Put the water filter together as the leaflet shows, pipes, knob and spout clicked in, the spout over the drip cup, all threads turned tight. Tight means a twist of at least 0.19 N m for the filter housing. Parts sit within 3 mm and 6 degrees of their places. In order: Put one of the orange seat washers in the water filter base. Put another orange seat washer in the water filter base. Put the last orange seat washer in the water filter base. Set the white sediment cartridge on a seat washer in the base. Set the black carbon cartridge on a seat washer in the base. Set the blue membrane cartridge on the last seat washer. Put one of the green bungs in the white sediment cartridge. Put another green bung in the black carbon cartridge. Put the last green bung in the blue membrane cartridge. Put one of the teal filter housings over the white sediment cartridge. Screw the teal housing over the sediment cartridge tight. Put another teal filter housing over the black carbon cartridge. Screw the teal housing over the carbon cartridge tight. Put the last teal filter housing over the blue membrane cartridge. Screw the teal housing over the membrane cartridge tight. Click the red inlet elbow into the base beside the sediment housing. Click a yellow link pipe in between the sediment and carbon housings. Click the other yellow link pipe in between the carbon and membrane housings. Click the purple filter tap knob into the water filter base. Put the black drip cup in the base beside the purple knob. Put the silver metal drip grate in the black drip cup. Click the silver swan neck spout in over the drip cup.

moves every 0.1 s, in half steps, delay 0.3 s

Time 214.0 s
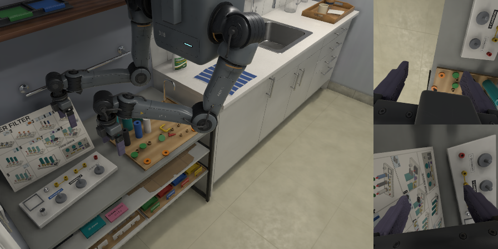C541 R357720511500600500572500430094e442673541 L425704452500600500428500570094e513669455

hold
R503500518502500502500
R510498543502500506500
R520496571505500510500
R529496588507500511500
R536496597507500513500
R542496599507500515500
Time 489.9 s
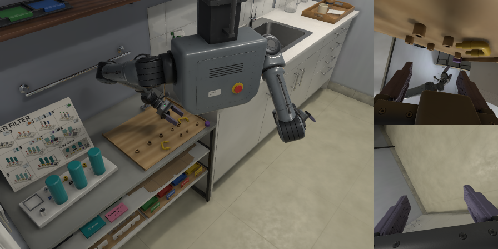C541 R665765551569570520435571474094e601691463 L488762566580550468535504594080e407670538

L504506520500482530494
L504506520502482530500
L504508520503482532494
L504506520501480532500
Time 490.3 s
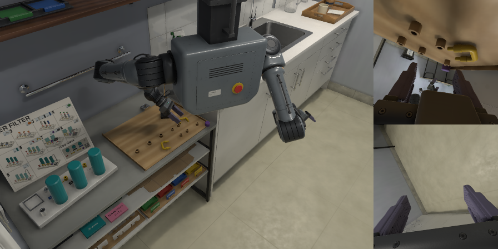C541 R665765551569570520435571474094e601691463 L489764569572566478521510597065e405668537

L504506520501480532495
L502506520500482530500
L502504520500482530494
L501504518501482532500
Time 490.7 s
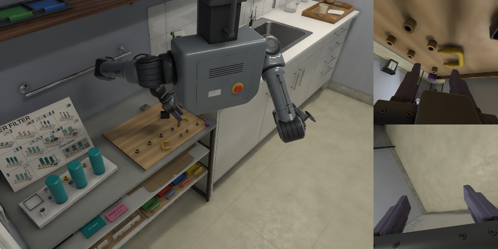C541 R665765551569570520435571474094e601691463 L490765574556582488504512599053e406666539

L501504518501482532494
L501506516499482532500
L501504518501480532494
L501502518501480532500
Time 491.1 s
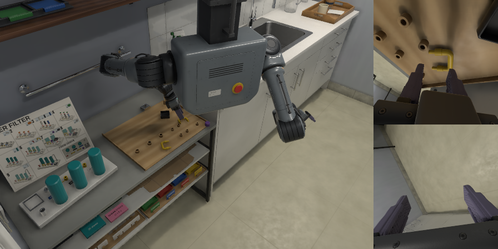C541 R665765551569570520435571475094e601691463 L490766578537593495487510599042e412664545

L499502516500482530500
L501502514500486524500
L501502508499490518500
L500500504501496510500
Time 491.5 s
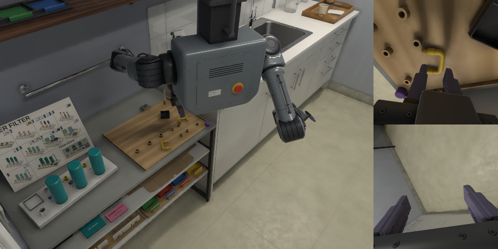C541 R665765551569570520435571475094e601691463 L491767582514599499471505596030e423663553

L500500502500498504497
L498500500
hold
hold
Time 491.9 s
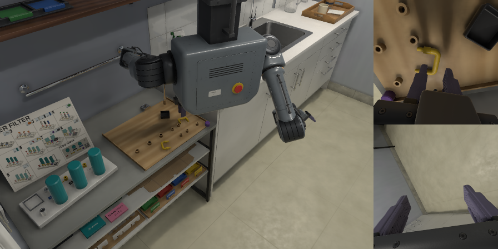C541 R665765551569570520435571475094e601691463 L491768584500600500463500593030e432663558

hold
hold
L500524500
L500548500500502500500
L502550498
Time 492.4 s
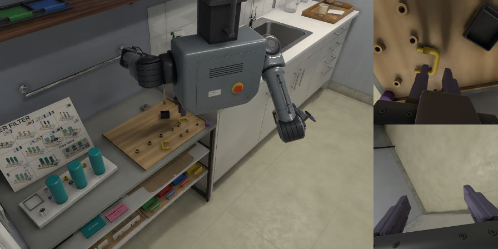C541 R665765551569570520435571475094e601691463 L491768584500600500463500593027e432663558

L500536500
L498518500
hold
L500500500
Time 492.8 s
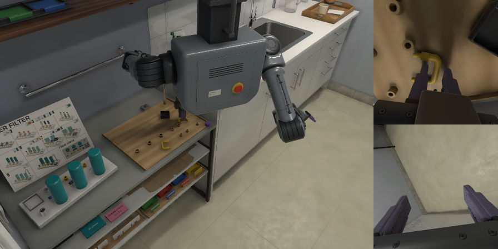C541 R665765551569570520435571474094e601691463 L491775584500600500463500593027e434667557

L500500500500500500495
hold
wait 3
L500500500500500500495
hold
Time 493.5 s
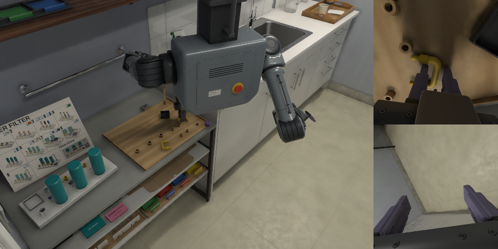C541 R665765551569570520435571475094e601691463 L491778584500600500464500593027e435668557

L500500500500500500495
hold
L500500500500500500496
hold
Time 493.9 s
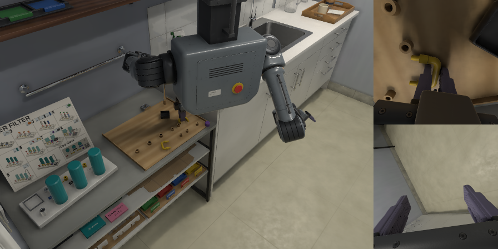C541 R665765551569570520435571475094e601691463 L491778584500600500464500593017e435668557

hold
hold
L500500500500500500497
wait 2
L498476494500494500500
L495456486500488500500
L486464475500476500500
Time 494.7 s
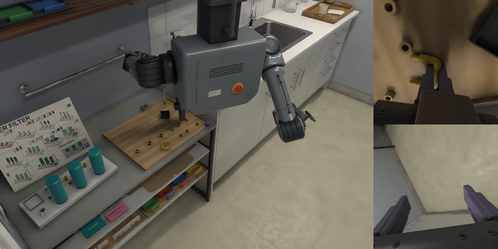C541 R665765551569570520435571475094e601691463 L491777584500600500464500593011e435668557

L481484461500466500500
L478496452500462500500
L478500454500462500500
L475502460500462500500
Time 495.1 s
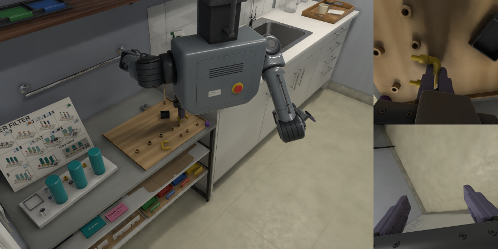C541 R665765551568570521435571475094e601691463 L489771581500600500454500589011e430666556

L473502464500462500500
L469500468498462500500
L468500475498462500500
L464500481500462500500
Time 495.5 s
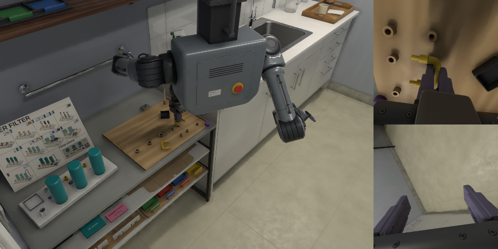C541 R665765551568570521435571475094e601691463 L484771571500600500431500572011e422668550

L461502485500462500500
L459502489500462500500
L457500493500462500500
L454500496500462500500
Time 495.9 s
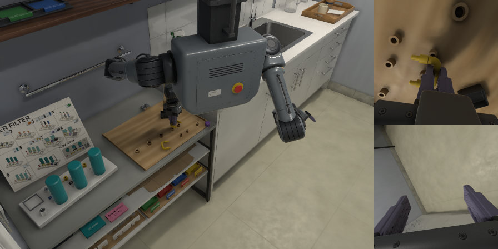C541 R665765551568570521435571475094e601691463 L477771566500600500413500549011e414670544

L452500498500464500500
L452500502500462500500
L452500504500462500500
L450500504500462500500e474488474
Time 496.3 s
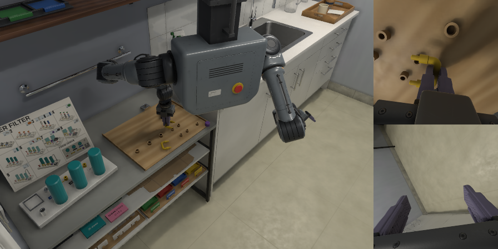C541 R665765551568570521435571475094e601691463 L467771564500600500402500521011e406670537

L448500504500462500500
L448500504500462502500
L452504502500464500500
L464514503500472500500
